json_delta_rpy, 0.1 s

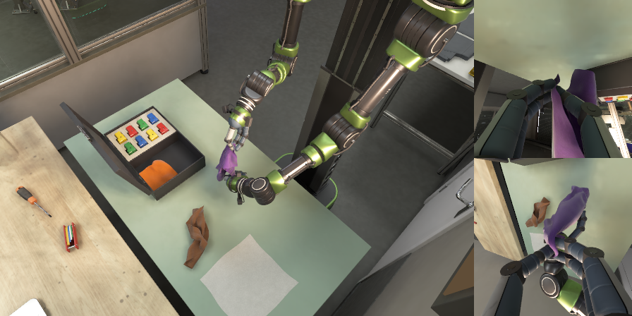R 541 -43 1176, 40 18 -90, -91 -4 -41, 0, tips 0 -6 144, 12 7 145, -12 7 145. L 534 -37 970, -40 -58 -71, 78 -62 7, 0, tips 0 7 147, 12 -5 148, -12 -5 148. Base. Camera 994 427 2084, -39 -39 -83, -74 68 3

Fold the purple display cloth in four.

{"right": {"position": {"x": -0.7, "y": -0.7, "z": -0.4}, "rotation": {"roll": 0.3, "pitch": 0.1, "yaw": -0.7}}, "left": {"position": {"x": -0.1, "y": 2.4, "z": 0.5}, "rotation": {"roll": 0.0, "pitch": -0.6, "yaw": -0.3}}}
